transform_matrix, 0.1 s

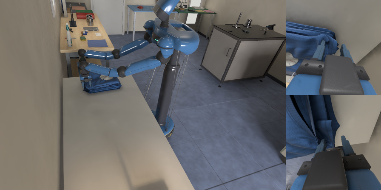R 737 -173 85, 7 1 -100, 98 18 7, 52. L 699 41 84, -2 -11 -99, 98 18 -4, 52. Base. Camera 613 1476 1061, -24 -76 -60, -97 23 10
right matrix: -0.178 0.982 0.066 0.737 0.984 0.178 0.011 -0.173 -0.001 0.066 -0.998 0.085; gripper: 0.052
left matrix: -0.183 0.983 -0.017 0.699 0.977 0.180 -0.111 0.041 -0.106 -0.037 -0.994 0.084; gripper: 0.052
base: 0.000 0.000 0.000

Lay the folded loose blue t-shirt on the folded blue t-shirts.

right matrix: -0.178 0.981 0.071 0.745 0.984 0.178 0.011 -0.171 -0.002 0.071 -0.997 0.082; gripper: 0.051
left matrix: -0.182 0.983 -0.005 0.706 0.977 0.180 -0.117 0.042 -0.114 -0.026 -0.993 0.082
